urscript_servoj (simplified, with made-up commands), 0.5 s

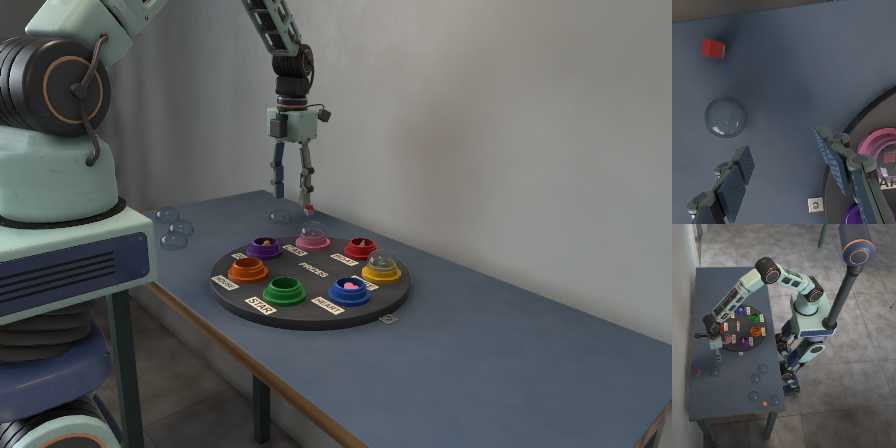R joints -18 45 4 87 -4 48 17, 554 200 91, 0 -1 -100, 12 -99 0, 68. Torso joints 416. Base. Camera -154 -673 412, 66 68 -33, 73 -69 4
servoj([-0.3157, 0.7912, 0.0750, 1.5138, -0.0760, 0.8452, 0.2943])
rq_move(130)
set_torso([0.416])
set_base([0.000, 0.000, 0.0000])

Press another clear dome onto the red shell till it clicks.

servoj([-0.4154, 0.9487, 0.0700, 1.2785, -0.0705, 0.9116, 0.3911])
